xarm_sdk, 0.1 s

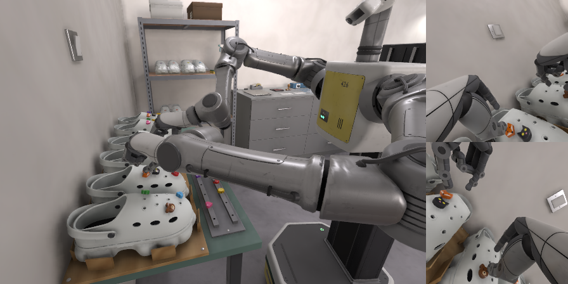R 754 46 141, 48 -28 -83, 88 22 43, 13, tips 15 30 134, 16 72 136, 7 46 79, -11 43 71. L 769 220 156, 45 -39 -80, -80 22 -56, 15, tips 15 -29 134, 16 -73 136, 7 -46 79, -11 -44 72. Camera 586 732 430, -3 -92 -39, -100 3 -1
right.set_servo_cartesian([753.9, 46.0, 141.0, 152.7, 20.7, 93.5])
right.set_gripper_position(109)
right.move_thumb(15.1, 29.8, 134.3)
right.move_index(16.3, 72.2, 135.7)
right.move_middle(7.2, 46.4, 79.3)
right.move_ring(-10.9, 43.4, 71.1)
left.set_servo_cartesian([769.2, 220.2, 155.8, -145.3, -12.3, -113.9])
left.set_gripper_position(120)
left.move_thumb(15.0, -28.6, 133.9)
left.move_index(16.0, -73.2, 135.6)
left.move_middle(7.2, -45.7, 78.5)
left.move_ring(-10.8, -43.5, 71.5)

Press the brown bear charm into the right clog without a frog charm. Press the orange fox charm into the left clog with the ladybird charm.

right.set_servo_cartesian([755.5, 44.0, 136.9, 152.7, 20.7, 93.5])
right.set_gripper_position(108)
right.move_thumb(15.1, 30.5, 134.2)
right.move_index(16.2, 71.9, 135.6)
right.move_middle(7.2, 46.7, 79.9)
right.move_ring(-10.9, 43.9, 70.8)
left.set_servo_cartesian([770.4, 218.7, 151.6, -145.3, -12.3, -113.9])
left.move_thumb(15.3, -28.6, 133.9)
left.move_index(15.8, -72.9, 135.6)
left.move_middle(7.2, -46.6, 80.2)
left.move_ring(-10.8, -43.5, 71.6)
